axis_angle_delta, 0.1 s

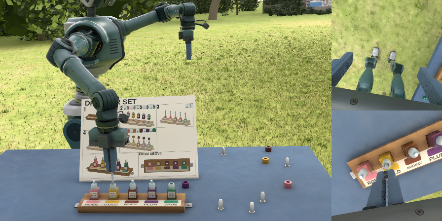R 238 -746 124, 1 0 -100, 98 -19 1, 6. L 461 62 351, 0 0 -100, 0 -100 0, 110. Base. Camera 520 -1946 612, -9 96 -25, 100 8 -4

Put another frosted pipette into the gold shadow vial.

right position: 0.0 0.0 -0.6; rotation: -0.84 0.37 0.40 0.1; gripper: 0.0
left position: 0.0 0.0 0.0
base: 0.0 0.0 0.0
